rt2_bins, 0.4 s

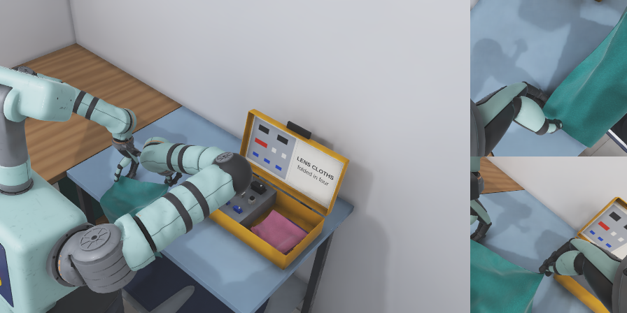R 473 31 908, -12 20 -97, 99 3 -11, 0, tips 10 47 102, 17 38 104, 2 42 105. L 438 207 825, -64 -4 -77, -77 4 64, 26, tips 12 -20 105, 17 -59 105, 3 -58 105. Base. Camera -219 -754 1910, 60 47 -65, 65 -76 6

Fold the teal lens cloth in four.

0 128 128 128 128 128 128 255 128 128 128 128 128 128 128 128 128 131 130 128 128 128 128 237 128 122 128 128 134 128 128 133 128 128 128 128
